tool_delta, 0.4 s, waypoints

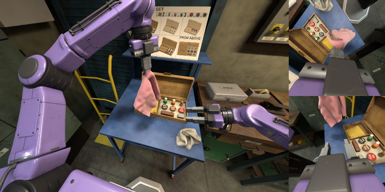R 212 383 271, -86 39 31, 34 0 94, 47. L 11 206 364, 13 98 -11, -90 7 -42, 2. Base. Camera 1411, 0 69 72, 100 0 0

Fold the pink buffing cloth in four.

R500500500 L499497504498500538501 B500500500
